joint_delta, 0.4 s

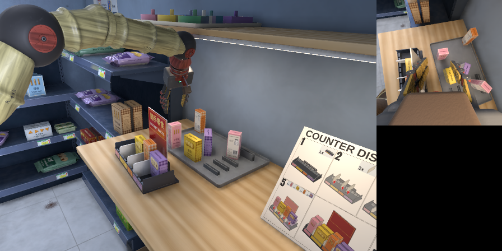R joints -6 14 17 70 30 61 -77, 726 191 240, 27 46 -84, 94 -33 12, 65. Torso joints 42. Base. Camera 102 -551 565, 63 67 -39, 73 -68 2

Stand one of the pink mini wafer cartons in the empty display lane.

R480630481397492548485500 B500500500
